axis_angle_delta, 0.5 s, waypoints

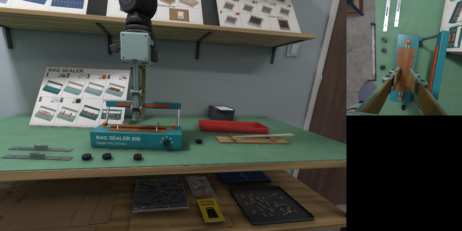R 581 -453 116, 0 0 -100, -13 -99 0, 34. Base. Camera 540 101 237, -14 -96 -23, -99 13 4

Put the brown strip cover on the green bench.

position: 0.0 0.0 -2.8; rotation: -0.06 1.00 0.00 0.4; gripper: 3.0
base: 0.0 0.0 0.0
